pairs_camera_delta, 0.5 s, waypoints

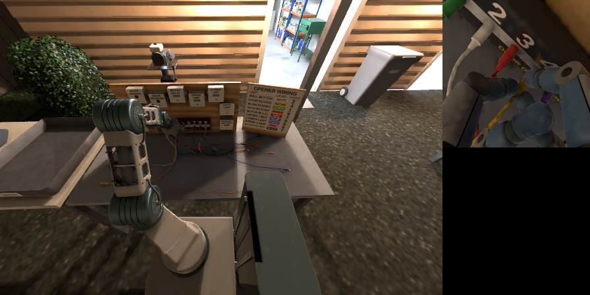R -288 -111 947, -1 8 100, 100 -1 1, 3, tips 0 -9 157, 25 0 158, 0 13 157, 24 0 99. Base. Head -90 48. Camera 727, 0 -67 -74

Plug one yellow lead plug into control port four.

position x=+1 y=-3 z=+6 rotation rx=+0.1 ry=+0.0 rz=+0.0 grip=-3 thumb thumb_x=+0 thumb_y=+4 thumb_z=-2 index index_x=-4 index_y=+0 index_z=-1 middle middle_x=+0 middle_y=-6 middle_z=-3 ring ring_x=+0 ring_y=+0 ring_z=+0 | base forward=+0 left=+0 turn_left=+0.0 | head pan=+0.1 tilt=+0.0
